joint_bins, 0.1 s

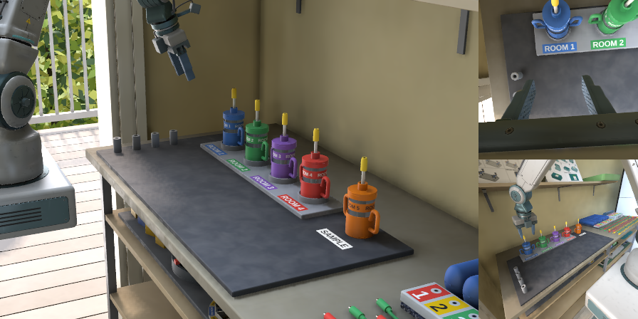R joints -40 24 -10 102 -11 37 38, 556 265 245, 36 0 -93, 2 -100 0, 60. Torso joints 539. Base. Camera -119 -1502 656, 40 86 -33, 91 -42 0

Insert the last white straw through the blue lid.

128 128 128 128 128 128 128 138 128 128 128 128
